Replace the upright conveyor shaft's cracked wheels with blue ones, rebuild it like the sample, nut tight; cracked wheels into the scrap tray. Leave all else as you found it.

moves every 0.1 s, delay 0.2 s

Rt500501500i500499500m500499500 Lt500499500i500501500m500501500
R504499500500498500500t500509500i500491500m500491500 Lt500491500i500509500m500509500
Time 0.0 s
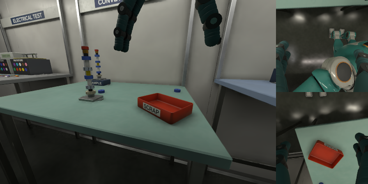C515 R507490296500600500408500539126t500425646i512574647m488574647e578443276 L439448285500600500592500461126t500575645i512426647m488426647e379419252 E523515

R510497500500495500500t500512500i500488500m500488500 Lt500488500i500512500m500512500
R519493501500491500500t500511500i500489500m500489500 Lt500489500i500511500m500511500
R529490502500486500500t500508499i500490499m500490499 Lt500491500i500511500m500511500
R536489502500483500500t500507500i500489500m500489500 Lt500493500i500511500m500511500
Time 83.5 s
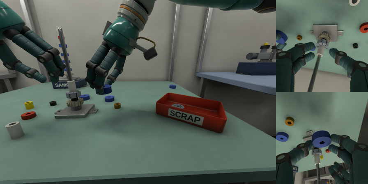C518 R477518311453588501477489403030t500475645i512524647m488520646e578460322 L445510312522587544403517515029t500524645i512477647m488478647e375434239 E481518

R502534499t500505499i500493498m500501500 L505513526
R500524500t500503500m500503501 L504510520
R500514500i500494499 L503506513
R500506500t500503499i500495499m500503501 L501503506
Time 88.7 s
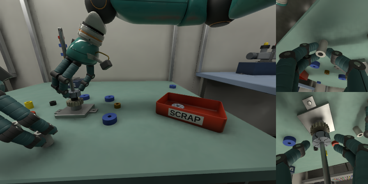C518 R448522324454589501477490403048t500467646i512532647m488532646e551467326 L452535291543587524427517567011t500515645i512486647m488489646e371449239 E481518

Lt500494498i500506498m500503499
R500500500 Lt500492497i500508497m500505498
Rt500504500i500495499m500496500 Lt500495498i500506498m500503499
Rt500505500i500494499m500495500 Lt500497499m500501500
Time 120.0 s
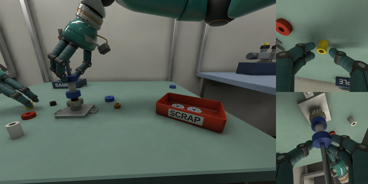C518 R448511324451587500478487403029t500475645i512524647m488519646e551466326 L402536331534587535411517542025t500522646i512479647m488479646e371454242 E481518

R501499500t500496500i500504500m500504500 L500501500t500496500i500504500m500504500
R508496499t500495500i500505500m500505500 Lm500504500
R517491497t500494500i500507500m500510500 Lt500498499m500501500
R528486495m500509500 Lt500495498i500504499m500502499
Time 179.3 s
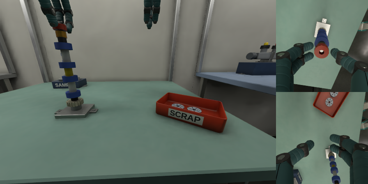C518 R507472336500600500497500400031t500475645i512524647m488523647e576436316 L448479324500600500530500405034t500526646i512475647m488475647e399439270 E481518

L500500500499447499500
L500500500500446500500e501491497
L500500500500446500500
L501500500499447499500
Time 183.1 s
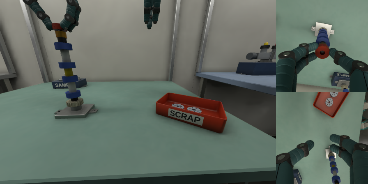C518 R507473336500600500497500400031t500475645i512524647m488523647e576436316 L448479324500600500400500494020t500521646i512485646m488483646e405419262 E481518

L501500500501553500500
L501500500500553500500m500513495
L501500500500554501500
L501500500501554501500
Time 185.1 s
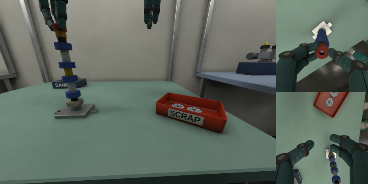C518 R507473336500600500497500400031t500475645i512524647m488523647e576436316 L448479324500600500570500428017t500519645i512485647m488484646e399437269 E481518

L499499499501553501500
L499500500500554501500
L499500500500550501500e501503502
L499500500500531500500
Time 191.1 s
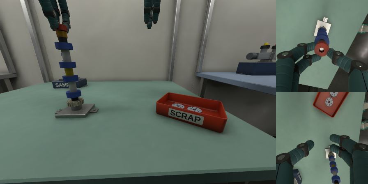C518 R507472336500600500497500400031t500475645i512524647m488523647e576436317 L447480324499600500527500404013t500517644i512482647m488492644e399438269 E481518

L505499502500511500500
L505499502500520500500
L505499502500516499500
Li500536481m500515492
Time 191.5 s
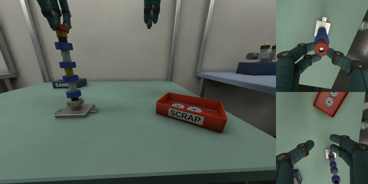C518 R507472336500600500497500400031t500475645i512524647m488523647e576436317 L447480324499600500517500401012t500517644i512482647m488493644e399439269 E481518

hold
Li500537480m500513493
Lt500471484i500529487m500509495
Lt500490496i500511497m500503499
Lt500501500i500499500m500499500
Lt500502500i500498500m500498500
L506499501t500502500i500497500m500497500
Lt500503500i500496500m500495500
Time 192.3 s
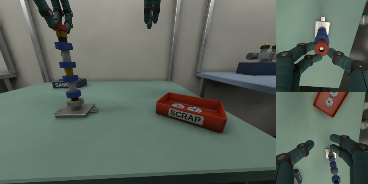C518 R507472336500600500497500400031t500475645i512524647m488523647e576436317 L447480324500600500508500400015t500519645i512480647m488494644e399439270 E481518

Lt500509500i500493500m500482502
Lt500509501i500495500m500477503
Lt500505500i500497499m500474503
Lt500501501m500486502
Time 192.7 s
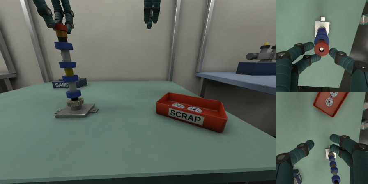C518 R507472336500600500497500400031t500475645i512524647m488523647e576436317 L447479324500600500507500400027t500525645i512475647m488487644e399439270 E481518

Lm500498501
Lm500504500
L500499500m500505500
L500491500e502490497
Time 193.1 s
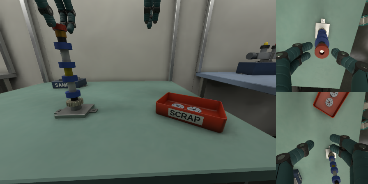C518 R507472336500600500497500400031t500475645i512524647m488523647e576436316 L448479324500600500507500400039t500528646i512473646m488469647e399439270 E481518

L499482499i500501500e504480494
L496475497
L490473493e498481488
L478480486e487483480
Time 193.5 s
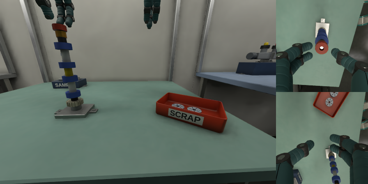C518 R507472336500600500497500400031t500475645i512524647m488523647e576436316 L448474324500600500507500400037t500528646i512473646m488473647e400435269 E481518

L467486479e476490474
L466492478500500500500
L472495482
L480497487
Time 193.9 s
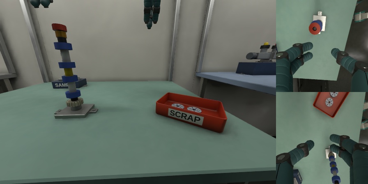C518 R507472336500600500497500400031t500475645i512524647m488523647e576436316 L437466317500600500507500400037t500528646i512474646m488473647e395429261 E481518

L487497492
L494499496
L498500499
hold
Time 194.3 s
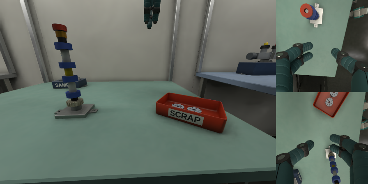C518 R507473336500600500497500400031t500475645i512524647m488523647e576436316 L429464313500600500507500400037t500528646i512474646m488473647e388429254 E481518

hold
hold
hold
hold
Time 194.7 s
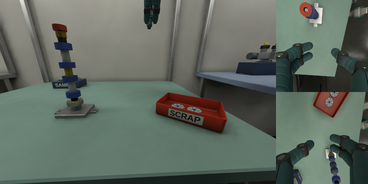C518 R507473336500600500497500400031t500475645i512524647m488523647e576436316 L429464312500600500507500400037t500528646i512474646m488473647e387429254 E481518

hold
hold
hold
hold
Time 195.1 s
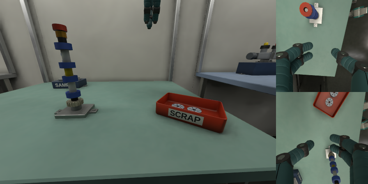C518 R507473336500600500497500400031t500475645i512524647m488523647e576436316 L429464312500600500507500400037t500528646i512474646m488473647e387429254 E481518

hold
hold
hold
hold
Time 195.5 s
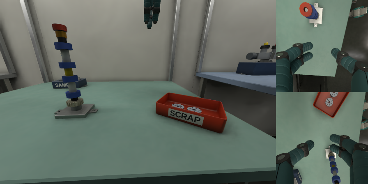C518 R507473336500600500497500400031t500475645i512524647m488523647e576436316 L429464312500600500507500400037t500528646i512474646m488473647e387429254 E481518

done
